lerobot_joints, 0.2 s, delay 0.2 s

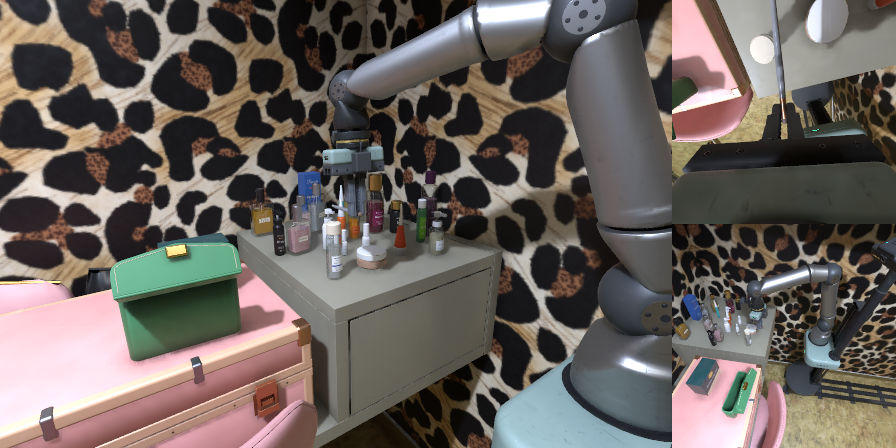R joints -34 14 -12 93 5 78 30, 464 192 1155, -8 0 -100, -17 -99 1, 7. Torso joints 534. Base. Camera -104 602 1335, 81 -51 -29, -54 -84 -2
{"j1.pos": -33.6, "j2.pos": 13.9, "j3.pos": -12.3, "j4.pos": 93.0, "j5.pos": 4.8, "j6.pos": 77.9, "j7.pos": 30.0, "grip.pos": 7, "t1.pos": 533.6, "forward.pos": 0.0, "left.pos": 0.0, "turn_left.pos": 0.0}

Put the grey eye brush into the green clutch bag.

{"j1.pos": -36.1, "j2.pos": 17.4, "j3.pos": -13.0, "j4.pos": 86.5, "j5.pos": 8.6, "j6.pos": 82.1, "j7.pos": 48.9, "grip.pos": 0, "t1.pos": 533.6, "forward.pos": 0.0, "left.pos": 0.0, "turn_left.pos": 0.0}
